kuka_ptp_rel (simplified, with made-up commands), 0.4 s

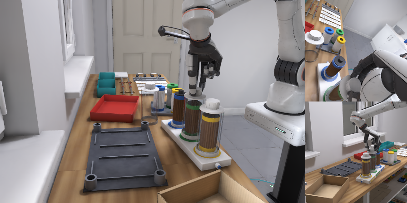R joints -11 21 90 -64 126 103, 530 1 227, -1 1 -100, -71 -70 0, 34, tips 22 38 176, 34 93 178, 8 94 177, -14 57 87, -30 57 78. Torso joints 468. Base. Camera 1004 759 484, -35 -87 -33, -93 37 3

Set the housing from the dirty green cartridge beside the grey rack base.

PTP_REL {A1 -4.58, A2 -12.77, A3 16.68, A4 -0.28, A5 -27.98, A6 -14.22}
GRIP(19.1)
SET_thumb({thumb_x -1.8, thumb_y -5.0, thumb_z 3.2})
SET_index({index_x 0.7, index_y 2.7, index_z 1.1})
SET_middle({middle_x 0.4, middle_y 2.5, middle_z 1.2})
SET_ring({ring_x -0.7, ring_y 1.6, ring_z -4.9})
SET_little({little_x -0.8, little_y 1.0, little_z -2.5})
